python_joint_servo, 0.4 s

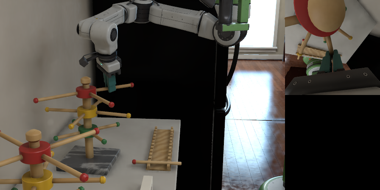R joints 40 102 -99 92 -85 99 32, 796 -9 279, -11 -32 -94, 33 -91 27, 11. Torso joints 452. Base. Camera 1015 1442 671, -22 -94 -28, -97 23 -1
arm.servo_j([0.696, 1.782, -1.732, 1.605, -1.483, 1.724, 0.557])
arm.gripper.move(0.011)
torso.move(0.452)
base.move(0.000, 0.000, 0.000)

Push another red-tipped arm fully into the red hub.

arm.servo_j([0.831, 1.627, -1.616, 1.474, -1.279, 1.673, 0.291])
arm.gripper.move(0.000)
base.move(0.000, 0.000, 0.001)
